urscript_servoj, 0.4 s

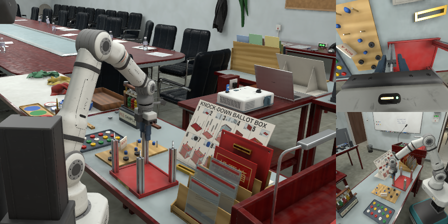R joints 28 21 109 0 50 24, 489 -230 143, 0 0 -100, -79 -61 0, 32. Torso joints 447. Base. Camera -964 -350 755, 95 1 -32, 2 -100 2
servoj([0.4917, 0.3698, 1.9022, -0.0003, 0.8686, 0.4220])
rq_move(181)
set_torso([0.447])
set_base([0.000, 0.000, 0.0000])

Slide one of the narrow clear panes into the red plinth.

servoj([0.4918, 0.3086, 1.8435, -0.0007, 0.9896, 0.4308])
rq_move(184)
set_base([0.000, 0.000, -0.0001])
